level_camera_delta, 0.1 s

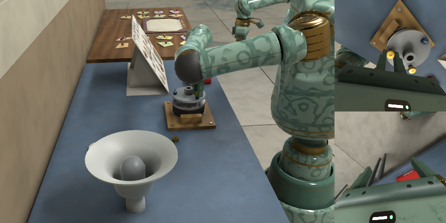R 345 552 1635, 0 100 0, -36 0 -93, 110. L 106 564 1193, 1 100 1, -53 0 85, 19. Base. Camera 688, -1 47 88, 100 1 0

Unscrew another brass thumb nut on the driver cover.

R499500499500500500500 L496499498498437501481 B500500500
